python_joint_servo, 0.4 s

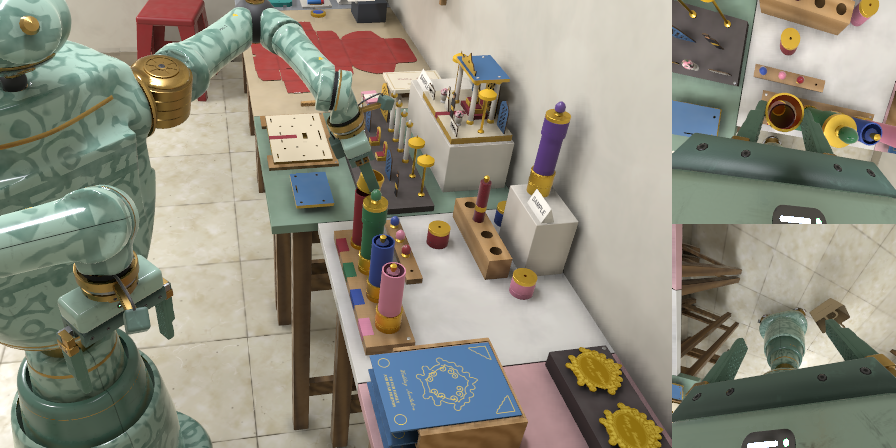R joints 122 29 -100 107 -102 103 -137, 434 -96 284, 0 0 -100, 0 -100 0, 110. L joints 84 112 -82 131 96 -91 -78, 314 537 192, 24 30 -92, 79 -62 0, 48. Torso joints 315. Base. Camera 990 -357 941, -51 60 -61, 74 67 4
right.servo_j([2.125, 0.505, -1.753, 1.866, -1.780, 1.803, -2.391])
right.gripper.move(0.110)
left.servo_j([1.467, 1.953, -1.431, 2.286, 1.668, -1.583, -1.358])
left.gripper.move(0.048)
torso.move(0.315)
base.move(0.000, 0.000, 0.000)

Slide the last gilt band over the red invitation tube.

left.servo_j([1.449, 1.976, -1.487, 2.384, 1.488, -1.539, -1.255])
left.gripper.move(0.040)
